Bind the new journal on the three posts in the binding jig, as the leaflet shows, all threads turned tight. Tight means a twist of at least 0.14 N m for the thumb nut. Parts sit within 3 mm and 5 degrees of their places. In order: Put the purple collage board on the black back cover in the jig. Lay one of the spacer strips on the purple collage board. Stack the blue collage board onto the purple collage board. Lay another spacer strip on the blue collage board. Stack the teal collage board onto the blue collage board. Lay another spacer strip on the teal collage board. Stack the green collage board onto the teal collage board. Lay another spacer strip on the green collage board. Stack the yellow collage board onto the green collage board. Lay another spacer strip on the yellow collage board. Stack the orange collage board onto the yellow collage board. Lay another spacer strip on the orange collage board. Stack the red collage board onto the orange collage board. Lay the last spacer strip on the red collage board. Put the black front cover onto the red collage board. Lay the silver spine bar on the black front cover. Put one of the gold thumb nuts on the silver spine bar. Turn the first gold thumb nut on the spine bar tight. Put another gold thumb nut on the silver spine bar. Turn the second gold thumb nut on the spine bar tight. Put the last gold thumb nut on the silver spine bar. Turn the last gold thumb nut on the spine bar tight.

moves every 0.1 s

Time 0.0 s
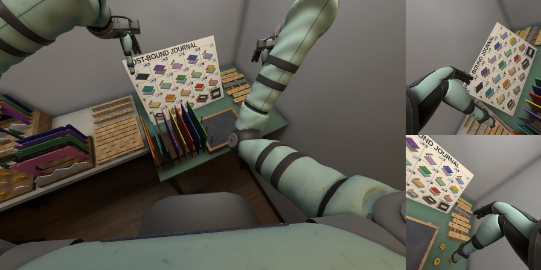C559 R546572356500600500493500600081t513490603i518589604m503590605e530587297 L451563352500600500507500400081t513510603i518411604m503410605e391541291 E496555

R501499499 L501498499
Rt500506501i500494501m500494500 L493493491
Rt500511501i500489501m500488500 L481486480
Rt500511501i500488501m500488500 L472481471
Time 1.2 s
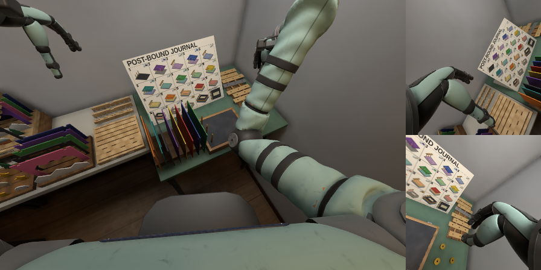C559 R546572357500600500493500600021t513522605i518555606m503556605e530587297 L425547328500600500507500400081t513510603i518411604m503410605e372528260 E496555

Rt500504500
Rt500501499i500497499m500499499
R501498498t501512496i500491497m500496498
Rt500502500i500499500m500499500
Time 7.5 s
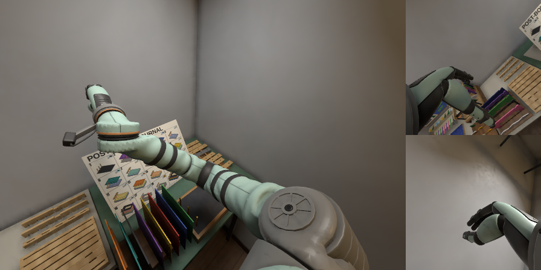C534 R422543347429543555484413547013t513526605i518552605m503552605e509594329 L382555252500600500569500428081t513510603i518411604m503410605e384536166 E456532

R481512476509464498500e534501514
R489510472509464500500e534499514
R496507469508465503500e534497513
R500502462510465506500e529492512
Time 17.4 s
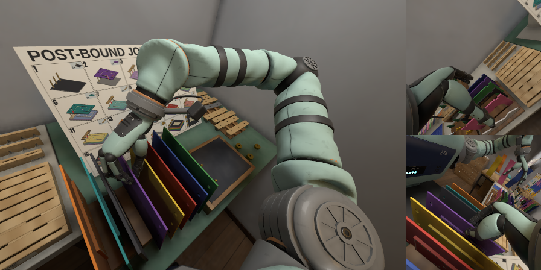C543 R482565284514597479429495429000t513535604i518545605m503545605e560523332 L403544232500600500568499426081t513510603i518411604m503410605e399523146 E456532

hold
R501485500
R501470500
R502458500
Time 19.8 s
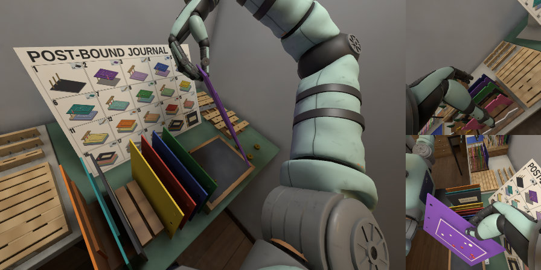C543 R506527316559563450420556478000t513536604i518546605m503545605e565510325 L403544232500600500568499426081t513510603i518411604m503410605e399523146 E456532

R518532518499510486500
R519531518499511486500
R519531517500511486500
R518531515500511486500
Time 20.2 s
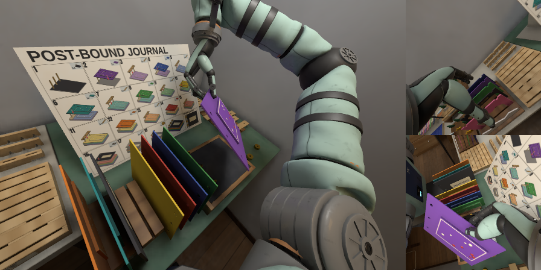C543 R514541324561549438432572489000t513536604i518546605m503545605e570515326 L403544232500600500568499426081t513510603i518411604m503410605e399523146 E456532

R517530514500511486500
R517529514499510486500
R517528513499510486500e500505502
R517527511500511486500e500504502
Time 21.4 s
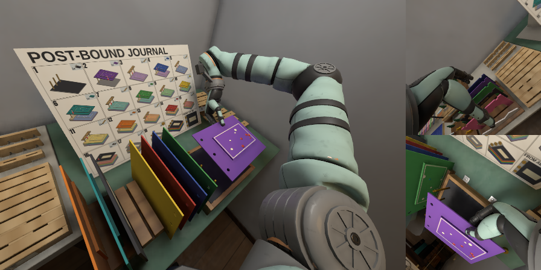C543 R530568334546513412482598506000t513535604i518546605m503545605e572523328 L403544232500600500568499426081t513510603i518411604m503410605e399523146 E456532

hold
hold
hold
hold
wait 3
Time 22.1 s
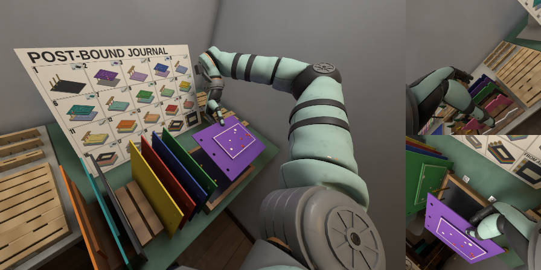C543 R530568334546514412482598506000t513535604i518546605m503545605e572523328 L403544232500600499568499426081t513510603i518411604m503410605e399523146 E456532

R496500494499502499500
R491503490498503497500
R489504488498503496500
R490504489498503496500
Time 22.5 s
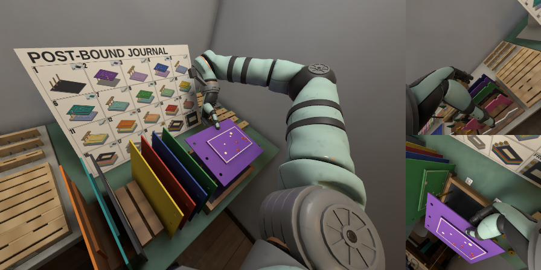C543 R525569330543509410487599504000t513535604i518546605m503545605e570524329 L403544232500600499568499426081t513510603i518411604m503410605e399523146 E456532

R494503491
R497502494
R499502497
R500504499
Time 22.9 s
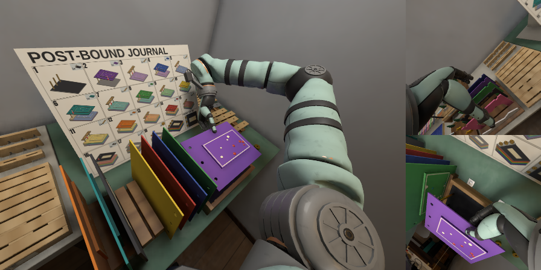C543 R524571329542508410488599503000t513535604i518545605m503545605e570525330 L403544232500600500568499426081t513510603i518411604m503410605e399523146 E456532

R500504499
R500504499
R501504499
R501504499
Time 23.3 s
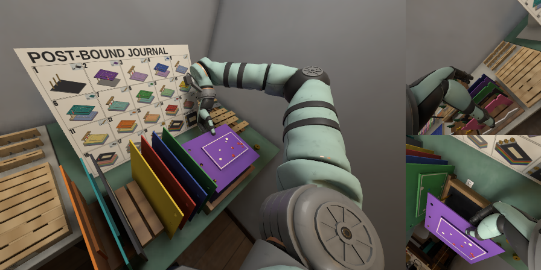C543 R524574329542508410488599503000t513535604i518545605m503545605e569526330 L403544232500600500568499426081t513510603i518411604m503410605e399523146 E456532

R501503499
R500503499
R500505499
R501505499
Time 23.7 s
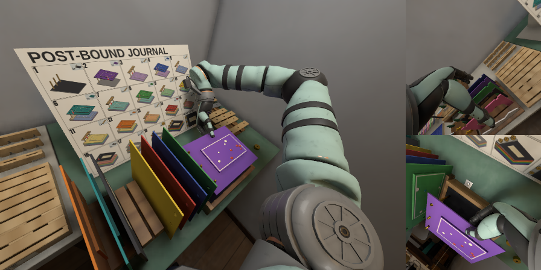C543 R524576329542508410488599503000t513535604i518545605m503545605e569527330 L403544232500600500568499426081t513510603i518411604m503410605e399523146 E456532

R501503499
hold
hold
hold
R500502499
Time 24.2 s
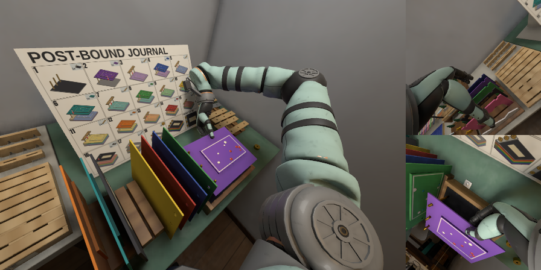C543 R524577329542508410488599503000t513535604i518545605m503545605e569527330 L403544232500600500568499426081t513510603i518411604m503410605e399523146 E456532

R500506499
R501507499
R501507499
R500508499
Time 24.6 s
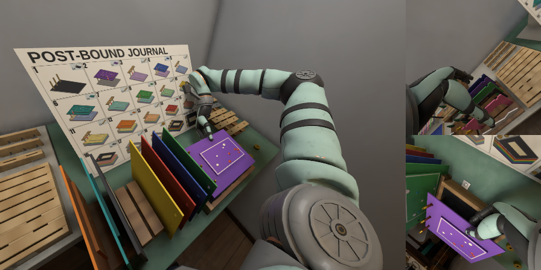C543 R524580329542508410488599503000t513535604i518545605m503545605e568529331 L403544232500600500568499426081t513510603i518411604m503410605e399523146 E456532

R500507499
R501504498
hold
Rt504523489i499488495m501496498
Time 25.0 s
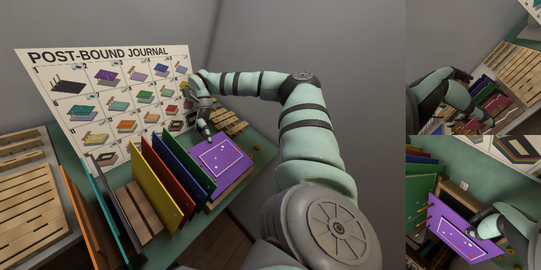C543 R524583329542509410488599504000t513535604i518545605m503544605e568530332 L403544232500600500568499426081t513510603i518411604m503410605e399523146 E456531

hold
R501499499t503518492i499491496m500497498
R500499501500500502500t500506498i499497499m500499499
R500498504502500503500t499500500i499500500m499500500
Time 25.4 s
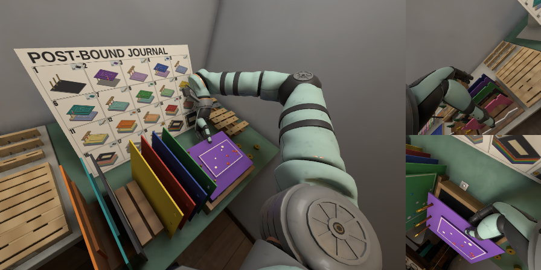C543 R524583329542510410487599504000t514535604i519546606m503545605e568530331 L403544232500600500568499426081t513510603i518411604m503410605e399523146 E456532

R501499508503500505500t499499500i499501500m500501500
R501500510504500506500t499499500i499502500m500501500
R501500511505500507500t500498499i499502499m500502499
R501500512506500508500t500494499i500506499m500506499
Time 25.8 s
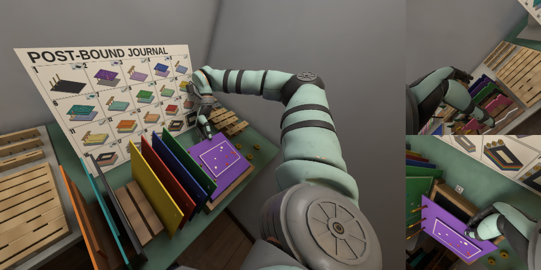C543 R524584333541519411478597510002t513533605i518548606m503547606e570529331 L403544232500600499568499426081t513510603i518411604m503410605e399523146 E456532

R500497512507500509500t500494500m501507499
R499495511507499509500i500504500m501505500
R499495507505499506500m501501500
Ri499500500
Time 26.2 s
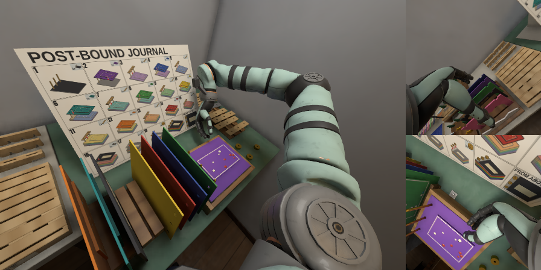C543 R523583339539532413467593519013t513527605i518553605m503553605e572529330 L403544232500600500568499426081t513510603i518411604m503410605e399523146 E456532

Rt500499500
hold
R501498499501500501500t500496500i500502500m500503500
R503496500506500503500t500493500i500506500m500507500
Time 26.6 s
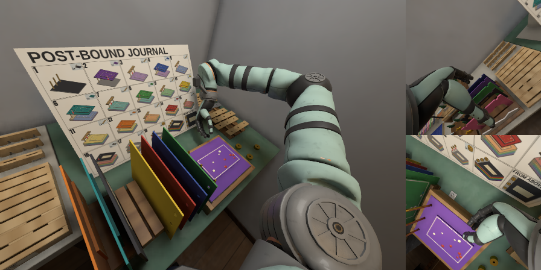C543 R523583339538534414466592521016t513525605i518554605m504554605e573529329 L403544232500600499568499426081t513510603i518411604m503410605e399523146 E456532

R506493502511500506500
R510491506514500509500
R513491508515499509500
R516492510515499509500
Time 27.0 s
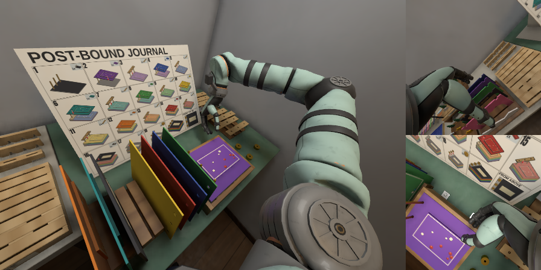C543 R528581342533556424455580539027t513520605i518559605m504559605e582527325 L403544232500600500568499426081t513510603i518411604m503410605e399523146 E456532

R518493512515499510500
R520494513516499510500
R521496514516499509500
R522497515516499509500
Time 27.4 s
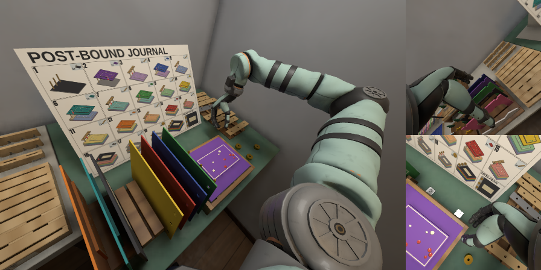C543 R536580349525577441444561555027t513520605i518559605m504560605e594526316 L403544232500600500568499426081t513510603i518411604m503410605e399523146 E456532

R523498515515500510500e523504480
R523500515515500510500
R524502516516499509500
R525503517516499509500
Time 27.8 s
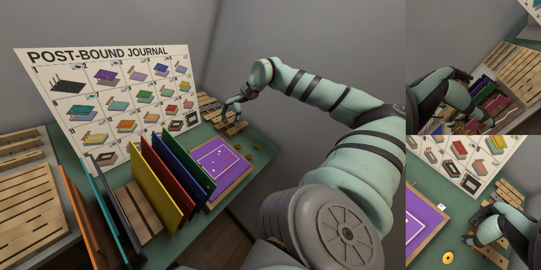C543 R546581357513591461436538567027t513520605i518559605m504560605e604528306 L403544232500600500568499426081t513510603i518411604m503410605e398523146 E456532

R524503516516499509500
R524504516516499509500
R524506516516500509500
R522507514516500510500e513515481
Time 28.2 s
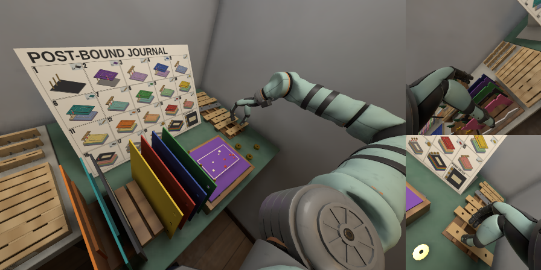C543 R556584366499599484432512572027t513520605i518559605m504560605e611531296 L403544232500600500568499426081t513510603i518411604m503410605e398523146 E456531

R518507512516499509500e512517482
R513505508513499507500
R507502503510500506500
R503501500
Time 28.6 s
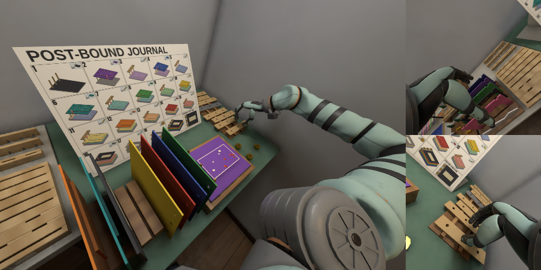C543 R560586369489599501431492572027t513520605i518559605m504560605e616537289 L403544232500600500567499426081t513510603i518411604m503410605e398523146 E456531

hold
hold
hold
R501507498501501500500
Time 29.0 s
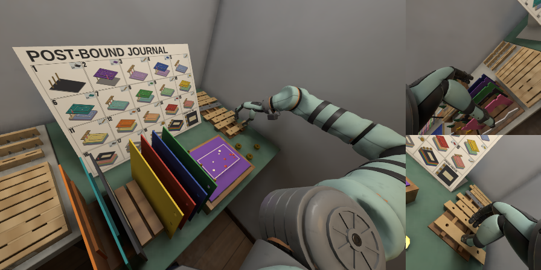C543 R561587369489599501431491572027t513520605i518559605m504560605e616537289 L403544232500600499568499426081t513510603i518411604m503410605e398523146 E456532

R501515498501502500500e499494501
R501516498e497490505
R500514498e496491506
R500512499e496494506
